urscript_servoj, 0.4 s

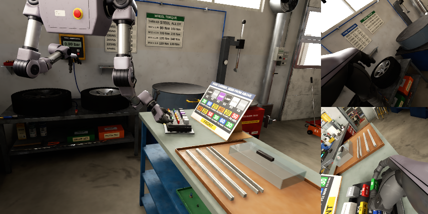R joints -21 5 76 -45 -89 -139, 157 -487 77, 25 -86 -43, -94 -12 -31, 14, tips 14 26 108, 22 64 110, 5 45 63, -12 43 56, -28 40 51. L joints -25 5 135 0 -45 -2, 408 288 310, 47 8 -88, -88 10 -46, 96, tips 15 12 123, 26 -105 124, 5 -106 125, -16 -106 122, -40 -102 103. Torso joints 714. Base. Camera -1002 -587 508, 94 15 -29, 17 -98 5
servoj([-0.3616, 0.0798, 1.3200, -0.7878, -1.5458, -2.4266]) # right
rq_move(219) # right
set_thumb([0.014, 0.026, 0.108]) # right
set_index([0.022, 0.064, 0.110]) # right
set_middle([0.005, 0.045, 0.063]) # right
set_ring([-0.012, 0.043, 0.056]) # right
set_little([-0.028, 0.040, 0.051]) # right
servoj([-0.4366, 0.0857, 2.3571, -0.0042, -0.7855, -0.0403]) # left
rq_move(0) # left
set_thumb([0.015, 0.012, 0.123]) # left
set_index([0.026, -0.105, 0.124]) # left
set_middle([0.005, -0.106, 0.125]) # left
set_ring([-0.016, -0.106, 0.122]) # left
set_little([-0.040, -0.102, 0.103]) # left
set_torso([0.714])
set_base([0.000, 0.000, 0.0000])

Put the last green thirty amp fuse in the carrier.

servoj([-0.3426, 0.0751, 1.2666, -0.7926, -1.5195, -2.4013]) # right
rq_move(255) # right
set_thumb([0.016, 0.035, 0.105]) # right
set_index([0.021, 0.054, 0.105]) # right
set_middle([0.005, 0.045, 0.064]) # right
set_little([-0.027, 0.040, 0.052]) # right
servoj([-0.4366, 0.0871, 2.3572, -0.0042, -0.7856, -0.0389]) # left
set_base([0.000, 0.000, -0.0001])
